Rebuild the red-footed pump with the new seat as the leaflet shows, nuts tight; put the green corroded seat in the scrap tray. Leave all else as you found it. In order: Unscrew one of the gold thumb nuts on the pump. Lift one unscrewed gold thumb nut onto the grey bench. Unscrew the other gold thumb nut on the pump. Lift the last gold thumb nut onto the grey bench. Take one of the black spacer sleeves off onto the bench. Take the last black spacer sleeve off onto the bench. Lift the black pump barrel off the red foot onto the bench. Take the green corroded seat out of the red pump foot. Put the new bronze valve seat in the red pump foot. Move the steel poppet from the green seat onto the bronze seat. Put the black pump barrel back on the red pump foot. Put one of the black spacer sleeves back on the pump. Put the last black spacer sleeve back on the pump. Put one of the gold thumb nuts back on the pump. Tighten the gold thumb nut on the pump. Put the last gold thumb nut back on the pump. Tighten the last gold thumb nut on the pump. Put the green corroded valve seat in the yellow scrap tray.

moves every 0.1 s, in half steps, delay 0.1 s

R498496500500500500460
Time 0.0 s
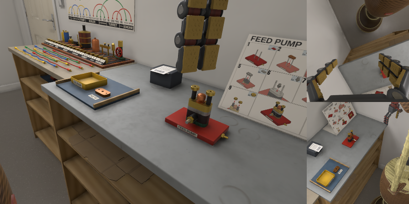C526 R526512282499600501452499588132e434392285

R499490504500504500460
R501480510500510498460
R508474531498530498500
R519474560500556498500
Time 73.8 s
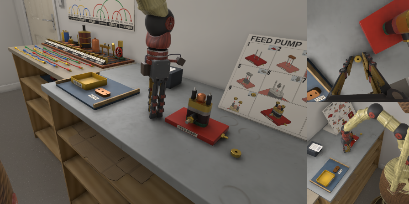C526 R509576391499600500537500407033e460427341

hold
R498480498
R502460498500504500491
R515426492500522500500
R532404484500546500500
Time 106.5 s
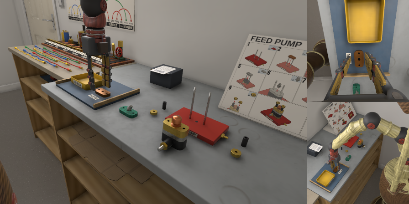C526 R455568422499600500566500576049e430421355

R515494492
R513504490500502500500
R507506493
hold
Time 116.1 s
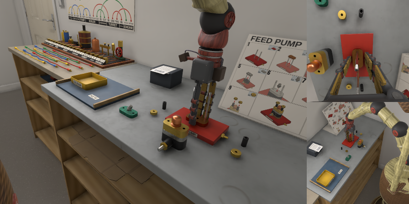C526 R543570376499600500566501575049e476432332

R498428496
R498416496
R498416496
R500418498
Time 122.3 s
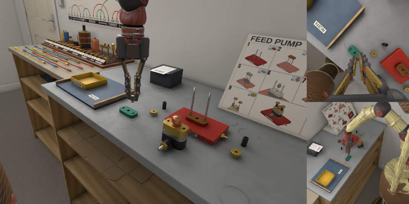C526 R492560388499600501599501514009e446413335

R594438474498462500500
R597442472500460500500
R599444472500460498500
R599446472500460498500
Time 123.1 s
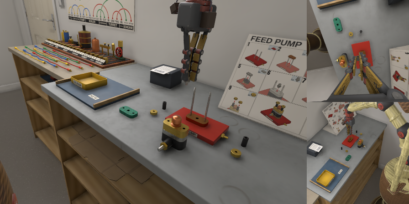C526 R534538378499600501575501566009e460413326

R548502484500480498500
R521512491500490498500
R505510495500496498500
hold
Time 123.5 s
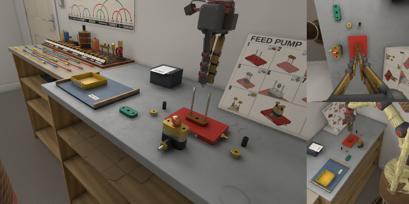C526 R543540376499600500566501575009e466416326

hold
R500514496
R502534498
R502564498
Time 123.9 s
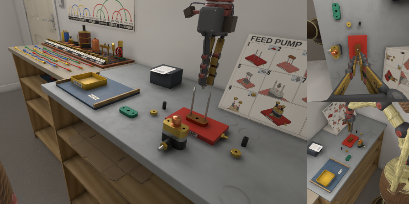C526 R543542376499600500566500575009e467417326

R502580500
R500586496
R500572498
R498550496
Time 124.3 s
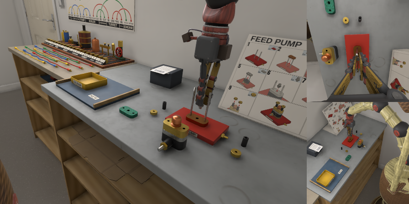C526 R543559376499600500566501575009e472425329

R498532496
R498520496
R498516498
R500514498
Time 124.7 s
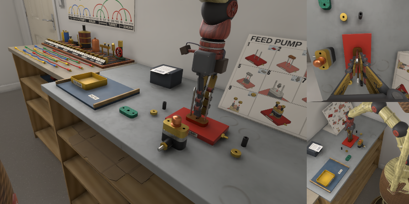C526 R543566376499600500566500575009e475429331

R498518498
hold
R498520498
hold
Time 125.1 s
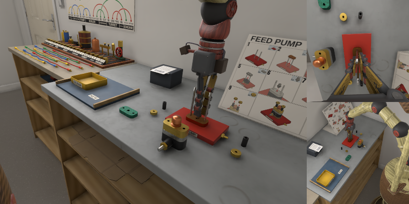C526 R543566376500600500566500575009e476430331

hold
R496506497
R495496495
hold
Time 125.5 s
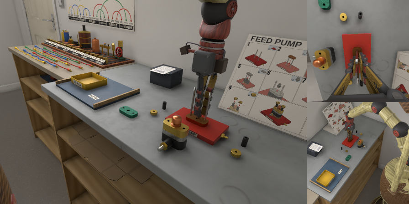C526 R543566376500600500566500575009e476430332

R498496496
R494498497
R492498497
R493500495
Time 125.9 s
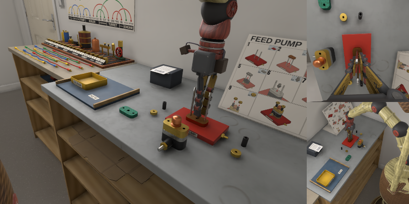C526 R543566376499600500566500575009e475429331

R501498494
R503496496
R500496502
R496496499
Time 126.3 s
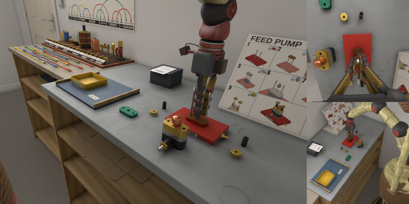C526 R543566376499600500566500575009e475429331

R495496495
R501496494
R504498498
R502506500
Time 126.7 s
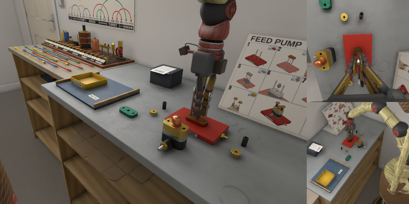C526 R543566375499600500566500575009e475429331

R498512498
R498510496
R498502496
hold
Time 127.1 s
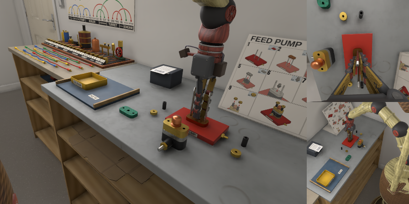C526 R543568376499600500566500575009e476430331

hold
R498502496500500500513
hold
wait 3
R498500498
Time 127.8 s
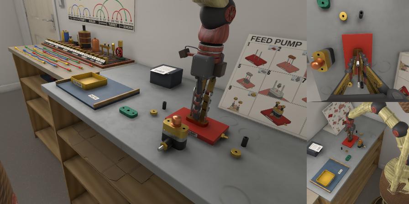C526 R543568376499600500566500575012e476430331

hold
hold
hold
hold
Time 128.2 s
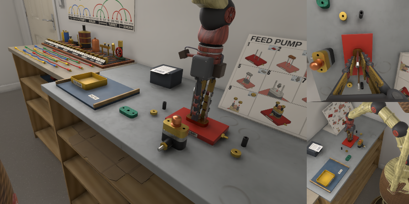C526 R543569376499600500566500575022e476430332

hold
hold
R500478496
R500456496
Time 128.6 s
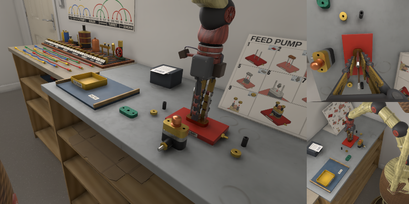C526 R543568376499600500566500575022e476430331

R500426498
R498406496
R500398496
R498406496500498502540
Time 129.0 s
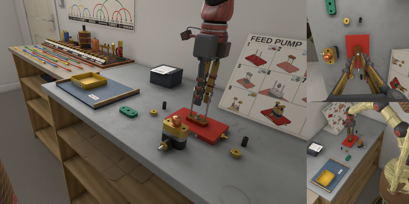C526 R543553376500600501566500575022e471423329

R493432489498482502540
R483458480498464502540
R472482467500438500540
R462496456500416500540
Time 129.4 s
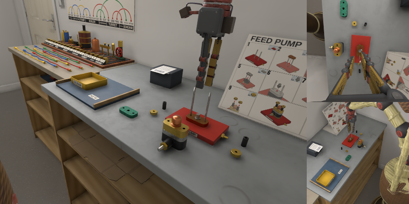C526 R540540373499600500551500586027e466416325

R455508449500404500540
R456516451500402500540
R458520451500402500537
R458526451498404502500
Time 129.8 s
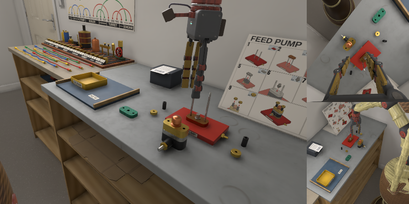C526 R531543363500600501484499599061e460411319

R462530454498410500500
R465538460500420500500
R476534473500446500500
R488526483500472500500
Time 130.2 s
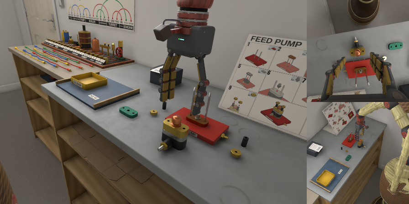C526 R524551355499600501430499571085e457409316

R495512493
R498502496
hold
hold
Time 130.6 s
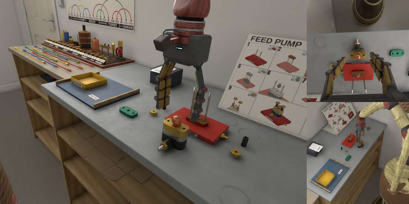C526 R523553354499600501425499566085e458410316

R500510498
R500528500
R500554500
R500572500
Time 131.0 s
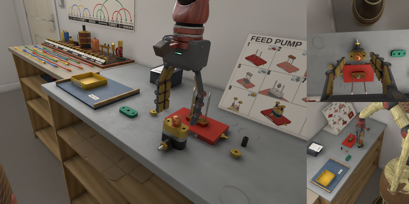C526 R523558354499600500425499566085e459412317

R500574498
R498562496
R498542496
R498526496
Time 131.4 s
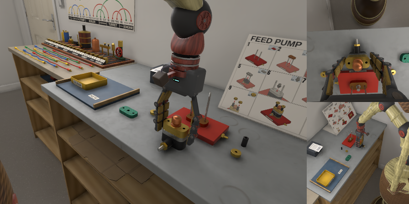C526 R523573354499600500425499566085e467420321

R498510496500500500500
R500502496
hold
R500498498500500500460
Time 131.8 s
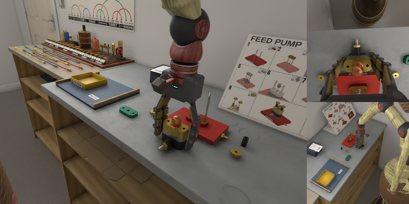C526 R523575354499600500425499566085e468422322

R498496498500500500460
R498496498500500500460
hold
R500496498500500500460
R500496498500500500460
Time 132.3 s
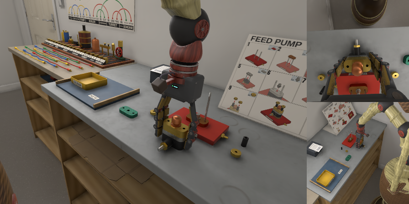C526 R523575354499600500425499566074e468422322

R500498498502502500490
R500498498502502500490
R500498498500500500490
hold
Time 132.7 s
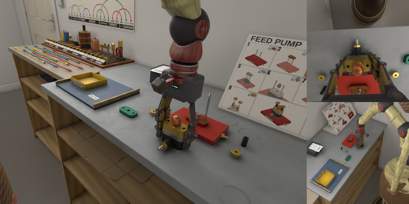C526 R523575354499600500426499567070e468422322

hold
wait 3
R500486498
R500472498
R504438503
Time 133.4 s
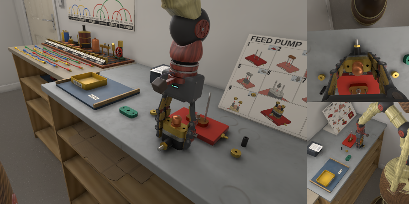C526 R523575354499600500425499567070e468422322

R509410509
R519392520
R530396529
R541406539
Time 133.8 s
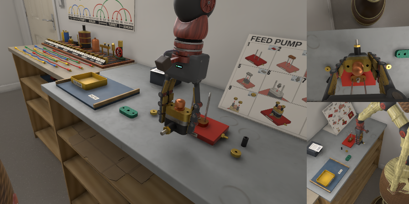C526 R525561356499600500425499566070e463415319

R546416547
R549422550
R549428552
R544446549
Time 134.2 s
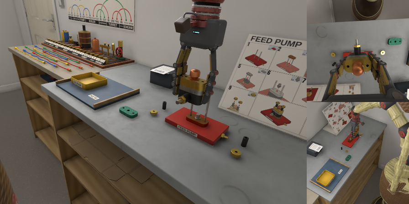C526 R534545366498600500425499566070e462413321

R540468543
R527496527
R514512512
R502508502
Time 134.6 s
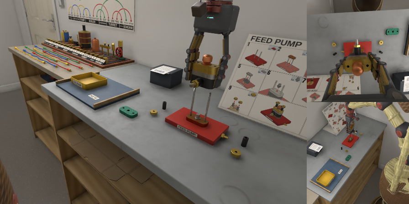C526 R542540375498600500425499566070e466417325

hold
hold
hold
R502492498
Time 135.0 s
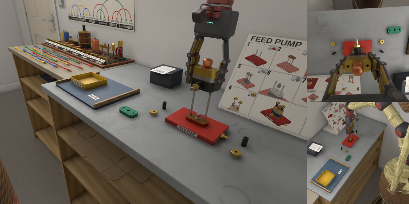C526 R543542376499600500425499566070e467417326

R502494500
R500498500
R498500498
R498500496
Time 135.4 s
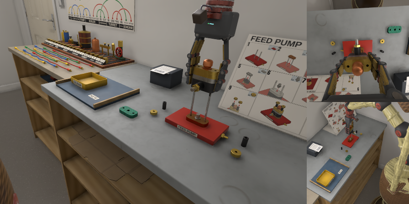C526 R543543376499600500425499566070e468418326

R500498496
R500496496
hold
hold
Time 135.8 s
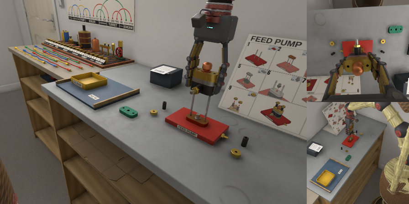C526 R543545376499600500425499566070e468419327

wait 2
R502494500
R502500502
R498500498
R493496495
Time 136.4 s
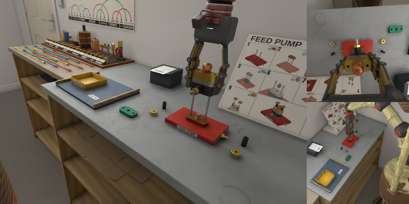C526 R543545376498600499425499567070e469420327

R497492494
R503492494
R502490500
R496490502
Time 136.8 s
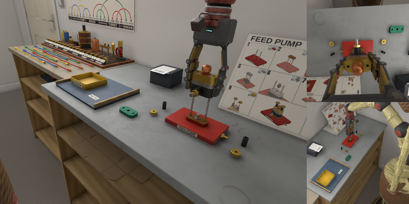C526 R543546376499600500425499566070e469420327

R496492497
R497492490
R499496492
R500498498
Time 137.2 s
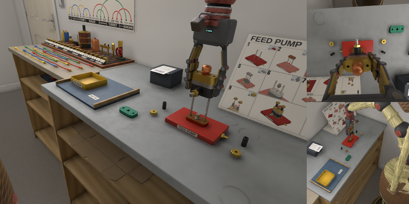C526 R543546376499600500425499566070e468420327

hold
R498492500
hold
hold
